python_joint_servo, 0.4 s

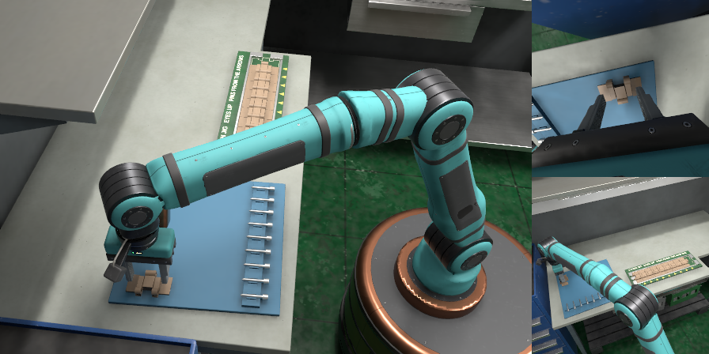R joints -19 22 75 0 83 116, 833 271 45, 0 0 -100, 99 -11 0, 54. Camera 684 813 896, -7 -68 -73, -100 6 5
arm.servo_j([-0.339, 0.383, 1.308, -0.002, 1.446, 2.018])
arm.gripper.move(0.054)

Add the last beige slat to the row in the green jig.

arm.servo_j([-0.337, 0.384, 1.341, -0.002, 1.412, 2.016])
